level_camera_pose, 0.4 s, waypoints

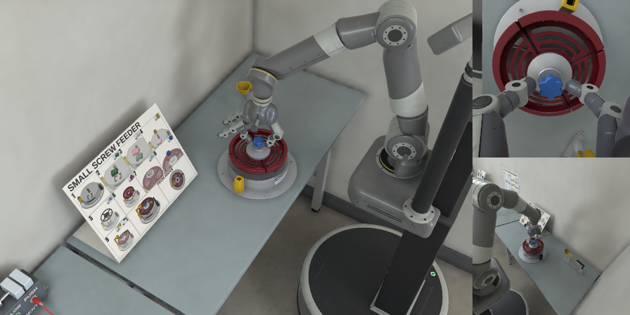R 73 1266 1240, -3 100 1, -95 -3 31, 43, tips 0 -34 176, 30 122 160, 0 32 178, -30 124 157. Base. Camera 1415, 0 74 68, 100 0 0
R518817560497600501405497531043t500500500i500500500m500500500r500500500 B500500500

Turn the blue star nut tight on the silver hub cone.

R518817560497600499410497456043t500499500i500503497
